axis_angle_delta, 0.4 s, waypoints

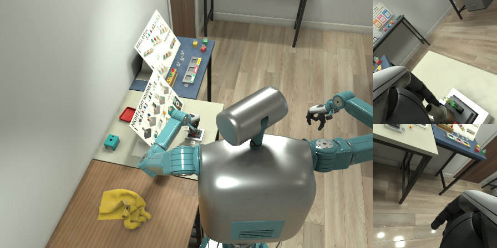R 390 -376 191, -21 -6 -98, 81 56 -21, 25, tips 15 19 124, 15 75 126, 6 43 74. L 506 205 56, -1 -1 -100, -86 50 0, 15, tips 15 -26 125, 15 -67 125, 6 -45 63. Base. Camera -577 187 1419, 64 3 -77, -1 -100 -6

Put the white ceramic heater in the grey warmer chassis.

right position: 0.0 0.0 0.0; gripper: 2.4; thumb: 0.0 0.0 0.0; index: 0.0 0.0 0.0; middle: 0.0 0.0 0.0
left position: 0.0 0.0 -0.1; rotation: 0.51 0.86 0.03 0.1; gripper: 2.6; thumb: 0.0 0.6 0.0; index: 0.0 -0.9 0.1; middle: 0.0 0.1 0.9
base: 0.0 0.0 0.0
